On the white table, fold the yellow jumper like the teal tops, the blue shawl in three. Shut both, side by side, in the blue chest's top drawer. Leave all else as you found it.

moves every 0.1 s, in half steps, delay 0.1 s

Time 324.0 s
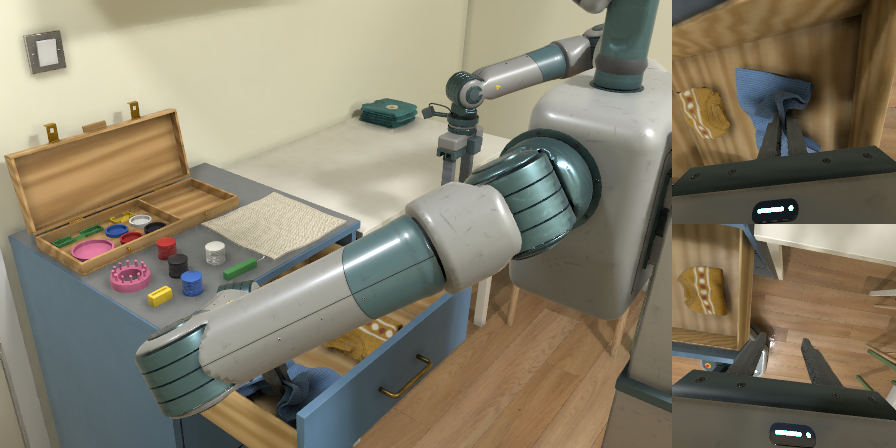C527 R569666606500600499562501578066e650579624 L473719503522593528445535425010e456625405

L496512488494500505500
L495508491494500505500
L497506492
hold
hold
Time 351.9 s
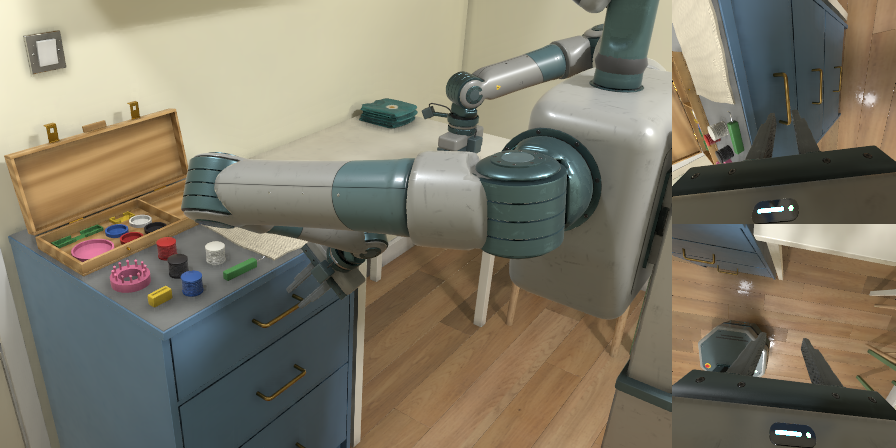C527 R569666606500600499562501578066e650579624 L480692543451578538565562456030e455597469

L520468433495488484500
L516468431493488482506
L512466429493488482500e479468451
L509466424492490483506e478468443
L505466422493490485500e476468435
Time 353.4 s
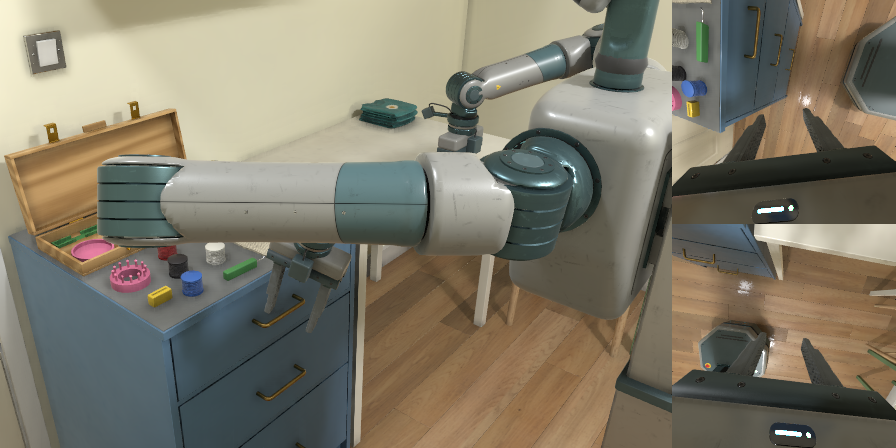C527 R569666606500600499562501578066e650579624 L477670491478596518591527470070e446576413

hold
L501498494
hold
hold
hold
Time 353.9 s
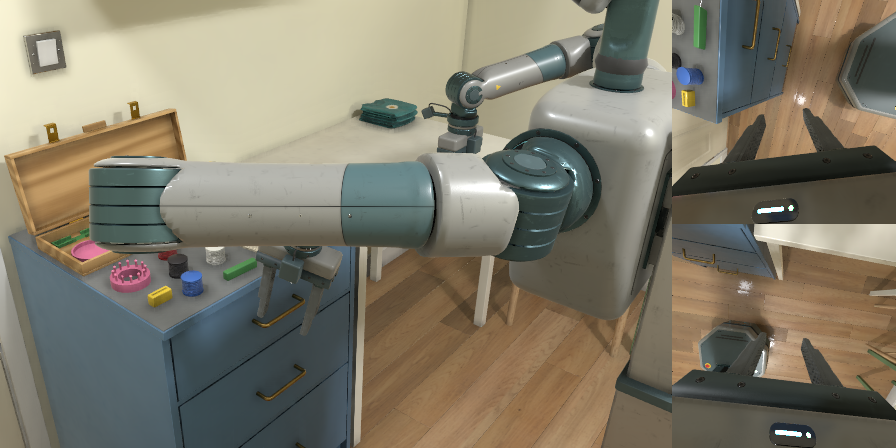C527 R569666606500600499562501578066e650579624 L476669488480596517592525471070e446575410

hold
hold
L500498500
hold
hold
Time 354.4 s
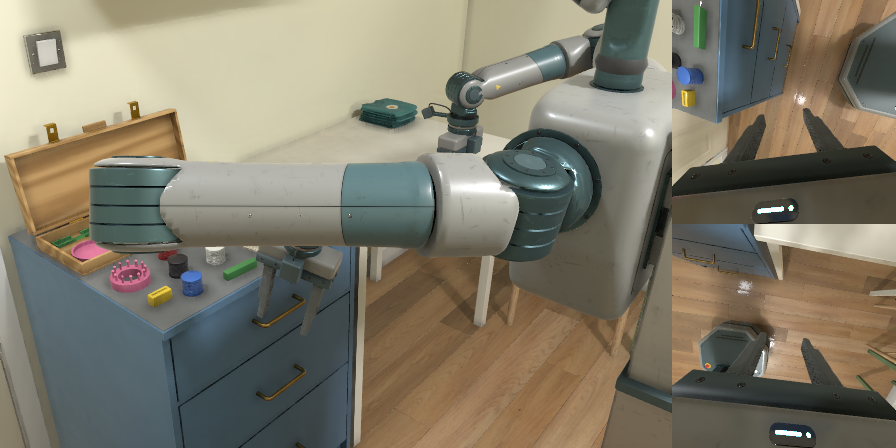C527 R569666606500600499562501578066e650579624 L476669489479596517592525471070e446575411

hold
hold
hold
hold
hold
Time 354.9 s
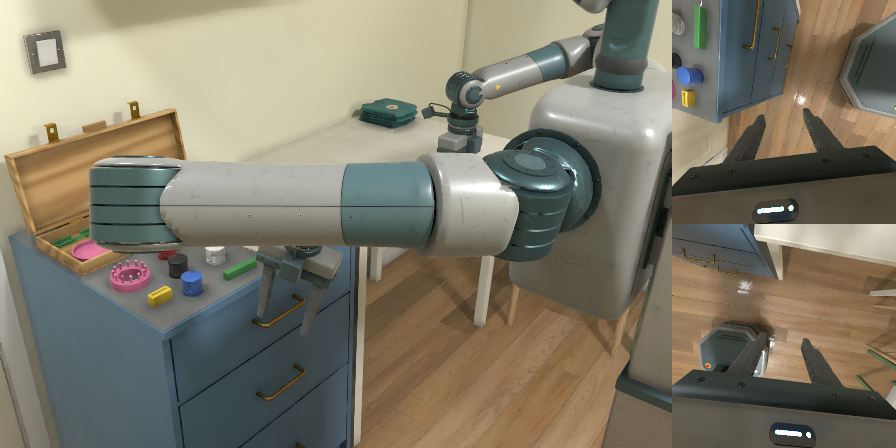C527 R569666606500600499562501578066e650579624 L476669489479596517592525471070e446575411

done
